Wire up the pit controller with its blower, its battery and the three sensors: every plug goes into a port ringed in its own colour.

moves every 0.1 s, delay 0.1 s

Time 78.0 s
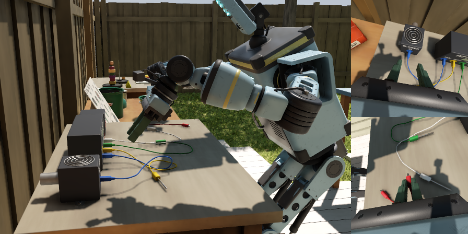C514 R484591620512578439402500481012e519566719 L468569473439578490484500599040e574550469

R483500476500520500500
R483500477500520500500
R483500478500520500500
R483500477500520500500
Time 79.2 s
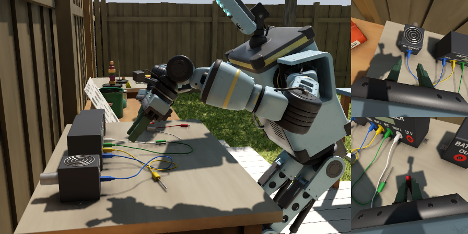C514 R462591591461578451423501564012e506567692 L468569473439578490484500599040e574550469

R484499479501520500500
R484499479500520500500
R485500479500519500500
R485501479500519500500
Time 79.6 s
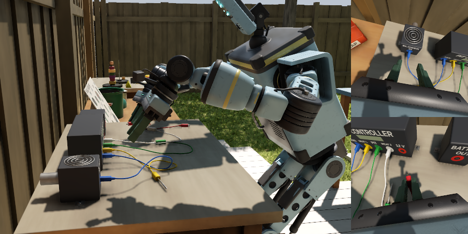C514 R455590582448578465445500583012e503565676 L468569473439578490484500599040e574551469

R485500479500520500500
R485500479500520500500
R485502479500519500500
R483510479500515500500
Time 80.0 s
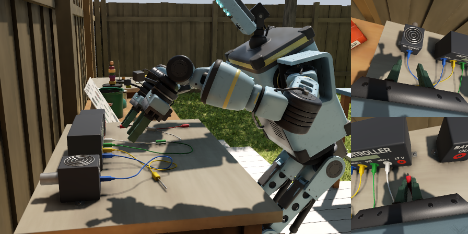C514 R449590573441578482471500596012e503563659 L468569473439578490484500599040e574551469

R482518481501510500500
R486519486500505500500
R491513492
R496507497
